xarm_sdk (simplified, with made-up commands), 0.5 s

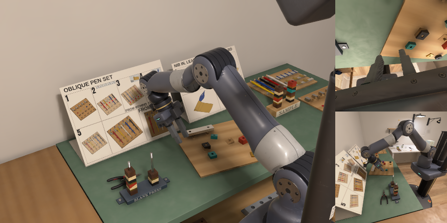R 556 -33 96, -51 -15 -85, 28 -96 0, 34. Base. Camera -283 668 876, 68 -52 -52, -63 -78 -4
arm.set_servo_cartesian([556.1, -33.3, 96.4, 179.7, 32.1, 16.2])
arm.set_gripper_position(266)
base.move(0.0, 0.0, 0.0)

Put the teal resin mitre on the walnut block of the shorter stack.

arm.set_servo_cartesian([560.6, -151.1, 77.7, 179.5, 32.2, 33.5])
arm.set_gripper_position(242)
base.move(0.1, 0.1, 0.0)
